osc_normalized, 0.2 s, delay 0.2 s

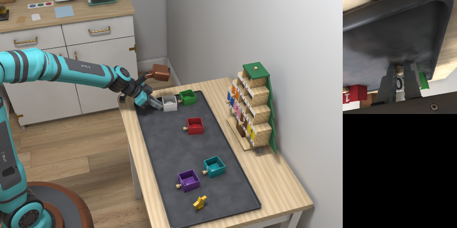R 641 308 21, 71 -2 -71, 3 100 0, 12. Camera 487 -849 1050, 13 72 -68, 98 -18 -1

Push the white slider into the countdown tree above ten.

[0.064, -0.177, 0.194, -0.002, 0.002, 0.029, 0.87]
